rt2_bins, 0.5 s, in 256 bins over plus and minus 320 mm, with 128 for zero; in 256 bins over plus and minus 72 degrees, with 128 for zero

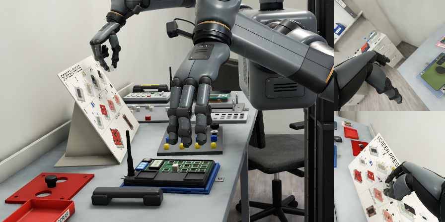R 529 -211 250, -12 4 -99, 86 51 -8, 4, tips 16 32 124, 25 61 125, 6 44 69, -13 41 61. L 283 597 248, -2 2 -100, -39 -92 -1, 96, tips 17 13 122, 29 -106 123, 6 -107 125, -18 -107 121. Base. Camera 297 1381 460, 4 -97 -23, -100 -2 -6

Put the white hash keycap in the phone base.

0 98 175 128 128 132 145 254 128 128 128 128 128 128 128 128 128 128 128 128 128 128 128 128 128 128 0 128 128 128 128 128 128 128 128 128 128 128 128 128 128 128
